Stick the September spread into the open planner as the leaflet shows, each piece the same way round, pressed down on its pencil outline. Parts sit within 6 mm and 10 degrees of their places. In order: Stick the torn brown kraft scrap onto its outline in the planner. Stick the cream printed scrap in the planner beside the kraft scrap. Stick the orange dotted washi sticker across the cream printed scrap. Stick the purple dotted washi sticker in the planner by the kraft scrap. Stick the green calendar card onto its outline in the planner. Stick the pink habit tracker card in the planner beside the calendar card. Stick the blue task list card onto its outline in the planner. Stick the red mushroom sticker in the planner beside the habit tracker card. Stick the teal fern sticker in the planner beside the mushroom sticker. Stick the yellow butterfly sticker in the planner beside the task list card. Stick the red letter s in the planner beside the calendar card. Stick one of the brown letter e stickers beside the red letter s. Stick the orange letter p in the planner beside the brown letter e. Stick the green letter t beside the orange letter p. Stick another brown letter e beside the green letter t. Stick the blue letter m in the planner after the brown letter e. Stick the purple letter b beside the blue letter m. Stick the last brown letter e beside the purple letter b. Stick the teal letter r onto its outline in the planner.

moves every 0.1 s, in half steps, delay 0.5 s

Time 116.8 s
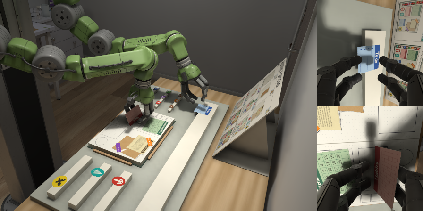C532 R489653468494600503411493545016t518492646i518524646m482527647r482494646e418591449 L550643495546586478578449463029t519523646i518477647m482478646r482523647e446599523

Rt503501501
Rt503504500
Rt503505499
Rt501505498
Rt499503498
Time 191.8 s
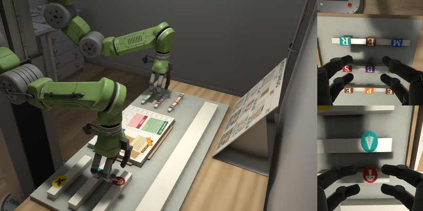C532 R475648390500600500542500591036t519474631i518526630m482526630r482474631e406596424 L509648519499600500542500591051t519528647i518461647m482461647r482528646e435602527

R515498481 L515498481 B488506500
R516498480 L516500480 B487506500
R517498477 L517498477 B486506500
R517498477 L516498475 B486507500
R515498478 L516498475 B486507500
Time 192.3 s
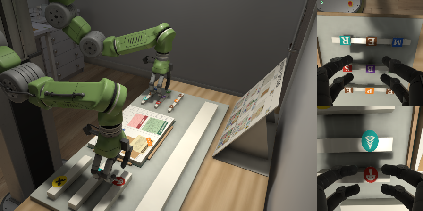C532 R475648390500600500542500591036t519474631i518526630m482526630r482474631e407596425 L510648519499600500542500591051t519528647i518461647m482461647r482528646e436602528

R517498477 L517498477 B486507500
R517498477 L516498480 B486506500
R514496479 L515498481 B488506500
R513498482 L512498480 B489506501
R512500484 L511498483 B490505501
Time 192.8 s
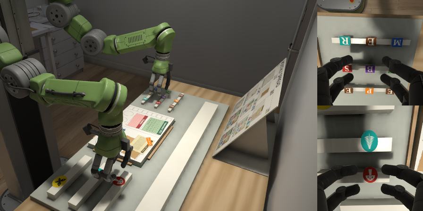C532 R475648390500600500542500591036t519474631i518526630m482526630r482474631e408593427 L510648519499600500542500591051t519528647i518461647m482461647r482528646e436601532

R509498488 L509500488 B492503500
R504498491 L506498490 B494503499
R502498492
L501498497 B498501500
hold
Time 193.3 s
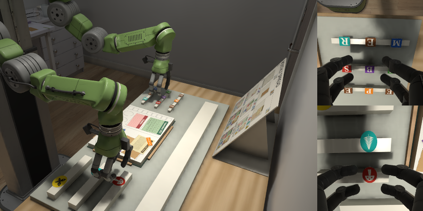C532 R475648391500600500542500591036t519474631i518526630m482526630r482474631e408590428 L509648519499600500542500591051t519528647i518461647m482461647r482528646e436600536

hold
hold
Lt500501501i500498501m500499501r500502501
Lt500510503i500491502m500491502r500512503
Lt500525504i500481502m500481502r500526504
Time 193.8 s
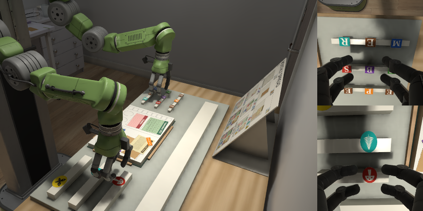C532 R475647390500600500542500591036t519474631i518526630m482526630r482474631e408588429 L509648519499600500542500591051t519528647i518461647m482461647r482528646e436600537

Lt500536501i500471500m500471500r500539501
Lt500535497i500477499m500477499r500532498
Li500484498m500484498r500522496
Li500492498m500492498r500511497
Lt500504499
Lm500497499
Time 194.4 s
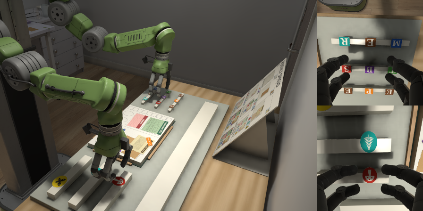C532 R475648390500600500542500591036t519474631i518526630m482526630r482474631e408588429 L509648519499600500542500591079t519544650i518449649m482449649r482544650e436600538

Lt500503500
R498504501 Lt500490500i500505500m500505500r500495500
R497518499500502500500 Lt500487500i500510500m500511500r500489500
R497528499 Li500511500m500512500r500489500
R497532499500502500500 Lt500492499i500511499m500511499r500490499
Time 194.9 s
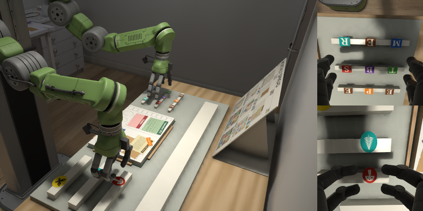C532 R475648390500600500542500591036t519474631i518526630m482526630r482474631e408588429 L509648519499600500542500591126t519574647i518427647m482427647r482574647e436600537

R497532499500502500500 Lt500494500i500511500m500511500r500490500
R497526499 Lt500495500i500511500m500512500r500489500
R498516501 Lt500495500i500512500m500512500r500488500
Lt500494500i500511499m500512498r500489500
Lt500493500i500511495m500512493r500489496
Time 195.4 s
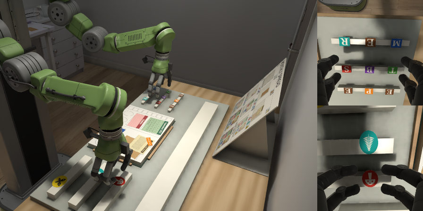C532 R475652390500600500543500590036t519474631i518526630m482526630r482474631e408589429 L509648519499600500542500591109t519562647i518437647m482438647r482563647e436600538

Lt500492500i500512489m500513488r500488491
Rm500501501 Lt500492499i500513485m500512486r500488486
Rr500499501 Lt500491495i500511488m500511490r500489487
Rt500505500i500495501m500496501r500505501 Lt500491492i500510494m500510495r500490492
Ri500495500 Lt500490488i500510498m500509498r500490496
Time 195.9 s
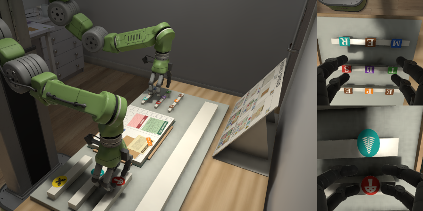C532 R475657390500600500544500590036t519474631i518526630m482525630r482474630e408590429 L509648519499600500542500591083t519553647i518454646m482455646r482547647e436600537

Ri500495500m500495500r500505500 Lt500488488i500506499m500506499r500491499
Rt500503500i500497500m500496500r500504500 Lt500490492i500505500m500504500r500495500
Rt500500499i500499500m500499500r500501500 Lt500492496i500502500r500497500
Ri500497499m500497499r500504499 Lt500494499
Lt500495500
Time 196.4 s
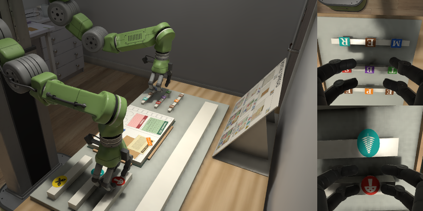C532 R475657390500600500544500590032t519476631i518524631m482525631r482475631e408590429 L509648519499600500542500591051t519539641i518472631m482473631r482529631e436600537

Rt500501499i500496498m500495498r500505498 Lt500496499i500501499m500501499
R496500502i500497499m500495499 Lt500497500i500501500m500500499
R496498502 Lm500499500
R496494502 Lm500499500
R496488502
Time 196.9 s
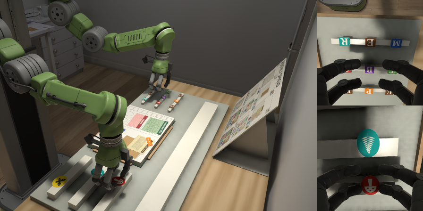C532 R475657390500600500544500590025t519478630i518519630m482522630r482478630e408590429 L509648519499600500542500591031t519525631i518478631m482478631r482522631e436600537

R498484501
R498482501 Li500499500
R498478501
R497476499
R497482499
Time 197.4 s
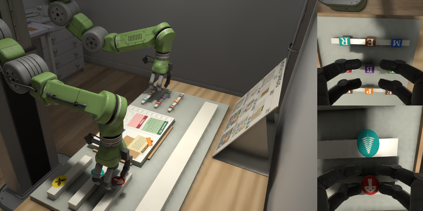C532 R475656390500600500544500590020t519479629i518516629m482522631r482478630e408590429 L509648519499600500542500591027t519522631i518479631m482478630r482522631e436600537

R498490501
hold
hold
R498496517
R498492538
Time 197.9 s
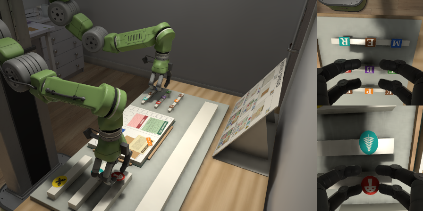C532 R475651390500600500544500590020t519479629i518516629m482522631r482478630e408589429 L509648519499600500542500591028t519521631i518478631m482478630r482522631e436600538

R497490565
R497492586
R496496598
R498498601
R499500603
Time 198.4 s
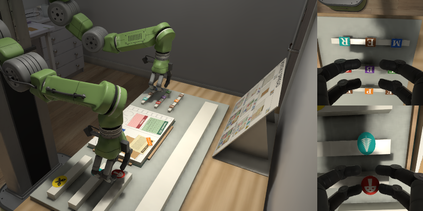C532 R475650392500600500544500590020t519479629i518516629m482522631r482478630e408589430 L509648519499600500542500591028t519521631i518478631m482478630r482522631e436600538

R497500604
R497500604502498499500
R497500604
R497500604
R496500602
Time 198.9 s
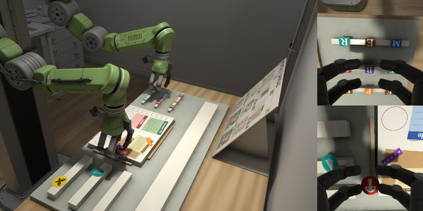C532 R474649414500600499544501590020t519479629i518516629m482522631r482478630e402595441 L509648519499600500542500591028t519521631i518478631m482478630r482522631e436600537

R496500602
R496500602
R496500602
R498500601
R498502592
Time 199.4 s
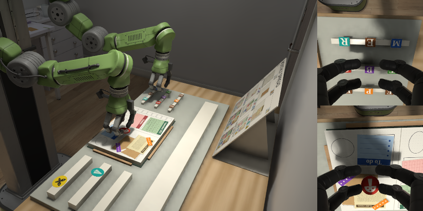C532 R474649442500600499543500590020t519480629i518516629m482522631r482478630e398598452 L509648519499600500542500591028t519521631i518478631m482478630r482522631e436600537

R497504579
R496512555
R496518527502498499500
R498512508
hold
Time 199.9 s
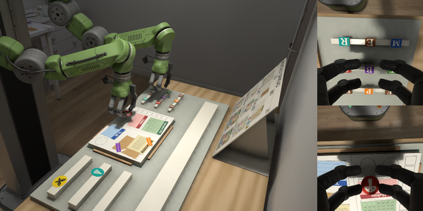C532 R474649469500600499543501590020t519480629i518516629m482522631r482478630e398599461 L509648519499600500542500591028t519521631i518478631m482478630r482522631e436600537

hold
hold
hold
R497500499
R496500497
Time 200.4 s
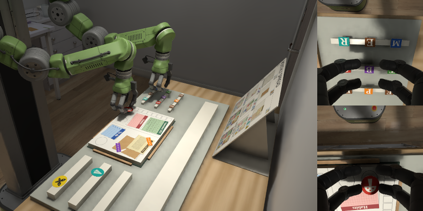C532 R473653482500600500542500591020t519480629i518516629m482522631r482478630e398600465 L509648519499600500542500591028t519521631i518478631m482478630r482522631e436600537

hold
hold
R497498499
hold
R497500499
R497508499m500496498
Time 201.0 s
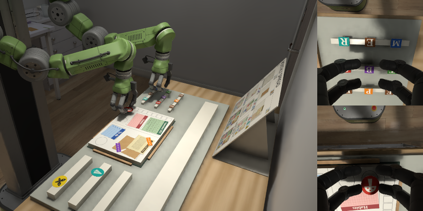C532 R473653482500600500542500591020t519480629i518516629m482522631r482478630e398600465 L509648519499600500542500591028t519521631i518478631m482478630r482522631e436600537

R497518499
R499522498
R499520498r500505498
R499510498500500500500r500505498
Rr500504498
R497500499t500499501r500504499
hold
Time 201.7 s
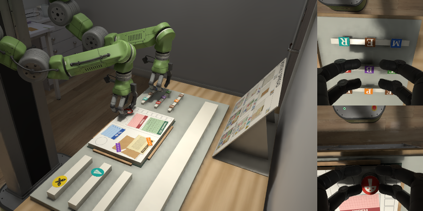C532 R473655482500600500542500591020t519480629i518516629m482522631r482478630e398601465 L509648519499600500542500591028t519521631i518478631m482478630r482522631e436600537

hold
Ri500502501m500498499r500503499
Rt500498500i500505501m500500499r500500499
Ri500507501m500502500r500498500
Ri500506501
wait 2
Rm500502500
hold
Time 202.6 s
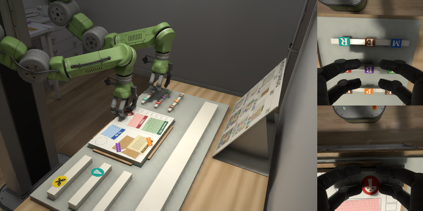C532 R473658481500600500542500591023t519479630i518517630m482522631r482478630e398601465 L509648519499600500542500591028t519521631i518478631m482478630r482522631e436600537

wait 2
Rm500500501
hold
Rm500499500
Rm500499500
Rt500497500i500503500m500502500r500497500
hold
Rm500503500
hold
Rm500502501r500498501
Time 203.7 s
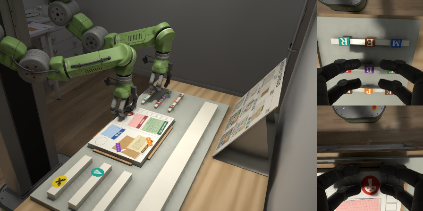C532 R473658481500600500542500591030t519477630i518523631m482524630r482477630e398601465 L509648519499600500542500591028t519521631i518478631m482478630r482522631e436600537

R497494499m500502501
R497490499
R497484499m500501500r500500499
R497482499m500499500r500501500
hold
R497494499r500501500
R497498499
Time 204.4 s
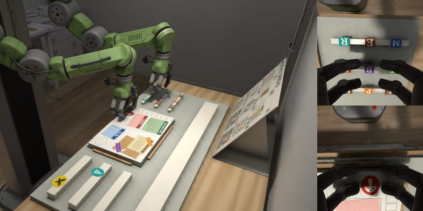C532 R473658481500600500542500591036t519474630i518526631m482526630r482474630e398601465 L509648519499600500542500591028t519521631i518478631m482478630r482522631e436600537

hold
R496500497
R493502488495500503500
R489504479489500506500
R489506479489500506500
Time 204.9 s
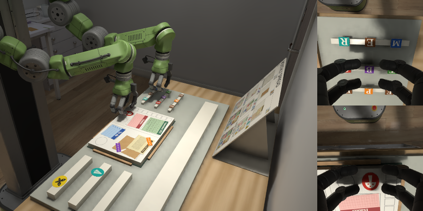C532 R473655481500600500542500591036t519474630i518526631m482527631r482474631e398600465 L509648519499600500542500591028t519521631i518478631m482478630r482522631e436600537

R488508482490500503500
R492510489
R495512496
R497508499
hold
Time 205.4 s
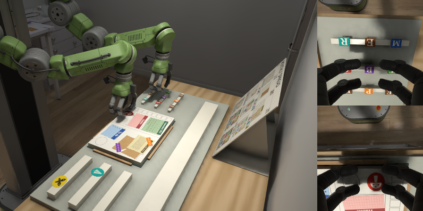C532 R472655478497600495542505590036t519474630i518526631m482526631r482474631e398600465 L509648519499600500542500591028t519521631i518478631m482478630r482522631e436600537

Rm500501501
hold
R496504497
hold
R496500497m500502502 L496500497
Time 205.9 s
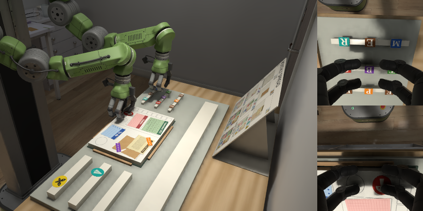C532 R471657477497600492542508590036t519474630i518526631m482525630r482474631e398601465 L509648519499600500542500591028t519521631i518478631m482478630r482522631e436600537

R497486495 L492502486
R496470489 L487506473
R493462470 L479510457
R488464449503500501500m500499499 L473514446
R483478423 L476512452499502498500
R480490404502500499500 L484508466
R479498395502500499500e477498467 L489504481e498504496
R482498396502500499500 Le503502496
R480500397502500499500
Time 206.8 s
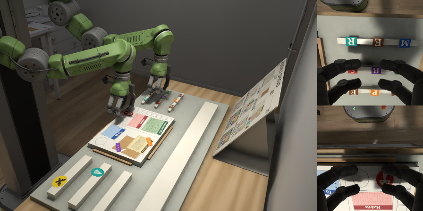C532 R471653475497600492542508590036t519474630i518526631m482527631r482474631e397600464 L508649515499600500542500591028t519521631i518478631m482478630r482522631e435601536

R479500395502500499500
R479498395502500499500
R479498395
R480498397502502499500
R480500397
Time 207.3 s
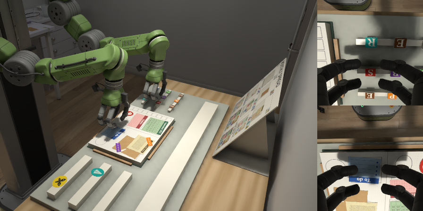C532 R466649449497600496542505591036t519474630i518526631m482526630r482474631e392599455 L504652506500600500543500590028t519521631i518478631m482478630r482522631e433602534

R481500399501500497500
R481498403
R485498426500500500500
R488498449500500500500
R494498476
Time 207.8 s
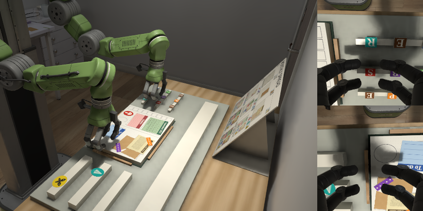C532 R462649421498600499543502590036t519474630i518526631m482526630r482474631e390599446 L504652506500600500543500590028t519521631i518478631m482478630r482522631e433602534

hold
hold
hold
hold
hold
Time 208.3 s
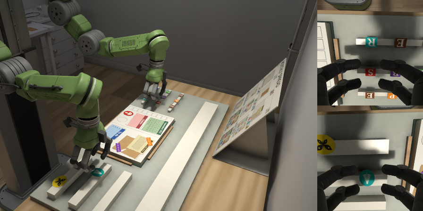C532 R458650400499600500543500590036t519474630i518526631m482526630r482474631e392597438 L504652506500600500543500590028t519521631i518478631m482478630r482522631e433602534

hold
R499498503
hold
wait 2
R497516499
R497534499
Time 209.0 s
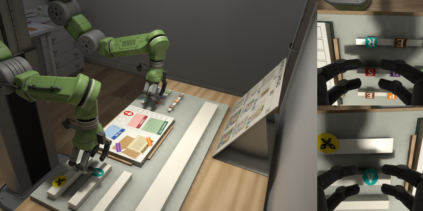C532 R458650398500600500543500591036t519474630i518526631m482526630r482474631e392597438 L504652506500600500543500590028t519521631i518478631m482478630r482522631e433602534

R497536499501500497500
R498528501
R498514501
R498504501
hold
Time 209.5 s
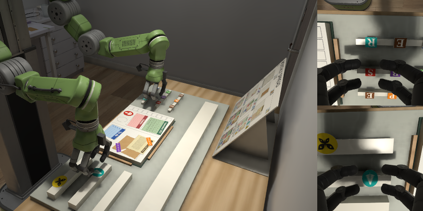C532 R458652398499600500542500591036t519474630i518526631m482526630r482474631e392597438 L504652506500600500543500590028t519521631i518478631m482478630r482522631e433602534

hold
Rt500503501i500497500m500498501r500502501
Rt500505501i500495500m500496501r500504501
hold
Rt500503500i500495500m500495500r500505500
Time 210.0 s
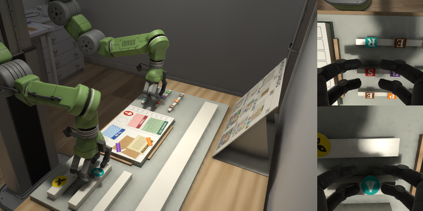C532 R458657398501600500543500590036t519474630i518526631m482526630r482474630e392599438 L504652506500600500543500590028t519521631i518478631m482478630r482522631e433602534

Rt500502500i500497500m500496500r500504500
Rt500499499i500497499m500497499r500503499
Rt500500499i500497499m500496499r500504499
Rt500501499i500497499
R496498502i500497499m500495499
R496496502
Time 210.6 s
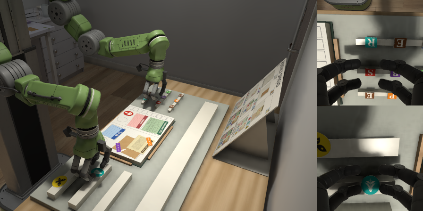C532 R458657398501600500543499590026t519479631i518521631m482522631r482478630e392599438 L504652506500600500543500590028t519521631i518478631m482478630r482522631e433602534

R498492501
R498488501
R496482502
R496480502m500496498
R498478501t500500501i500503502m500498500r500503500
R500478500
R500484500i500503501m500497499
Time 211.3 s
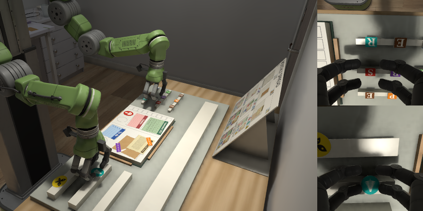C532 R458656398501600500542499591020t519480630i518516629m482521631r482478631e392599438 L504652506500600500543500590028t519521631i518478631m482478630r482522631e433602534

Rr500504499
hold
Rm500496498r500504498
R497498504m500495498r500505498
R501494518
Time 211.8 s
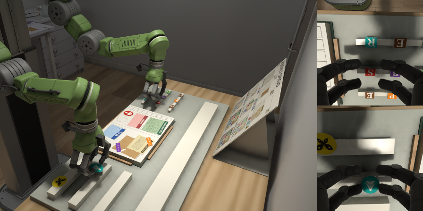C532 R458651398501600500543499590021t519480630i518518630m482522631r482478631e392598438 L504652506500600500543500590028t519521631i518478631m482478630r482522631e433602534

R505492538
R510492568m500494498r500506497
R510492590
R513496602501500502500m500493497
R515498606r500507497
R515500608
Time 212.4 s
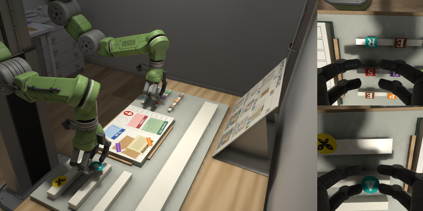C532 R458650399501600500542499591023t519480631i518519630m482522631r482479632e392598438 L504652506500600500543500590028t519521631i518478631m482478630r482522631e433602534

R513500607m500492496r500507496
R513500607
R515500606m500491496r500508496
R515500606
R514500604m500491496
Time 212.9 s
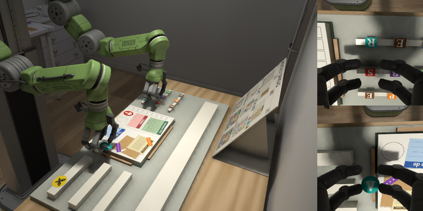C532 R462649423500600500543500591023t519480631i518519630m482522632r482479631e389600447 L504652506500600500543500590028t519521631i518478631m482478630r482522631e433602534

R512500598500500500500m500490496r500509496
R510504586m500490495
R507512558r500510496
R502520529m500489495r500510495
R500514509
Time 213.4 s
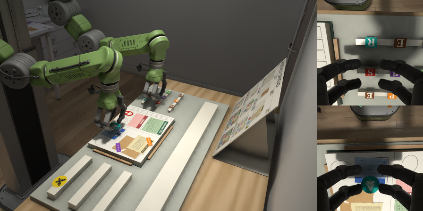C532 R465649451500600500543500590023t519480631i518519630m482522631r482479631e390601455 L504652506500600500543500590028t519521631i518478631m482478630r482522631e433602534

Rr500511495
Rm500488494
hold
Rr500512495
Rm500487494r500512494
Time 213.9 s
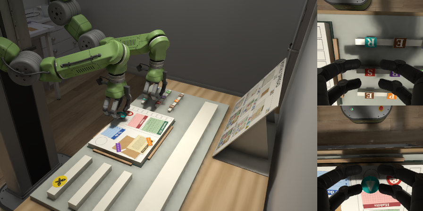C532 R468651470499600499543501590023t519480631i518519630m482522631r482478631e393602461 L504652506500600500543500590028t519521631i518478631m482478630r482522631e433602534

hold
R496500497r500513494
Rm500486493
hold
R498498501r500514493
Rm500485493
R498504501
